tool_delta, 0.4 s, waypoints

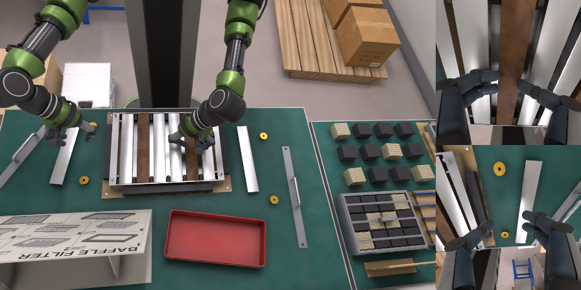R -286 782 391, 0 100 -1, -100 0 -10, 46, tips 0 -32 145, 12 31 146, -12 31 147. L 35 848 423, -2 100 -1, -99 -2 -10, 25, tips 0 21 128, 12 -21 129, -12 -21 129. Base. Camera 877, 12 88 45, 99 -14 0

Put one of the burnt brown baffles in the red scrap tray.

R500500500500500500501t500500500i500500500m500500500 L500500498499500500485t500482489i500515494m500515494 B500500500
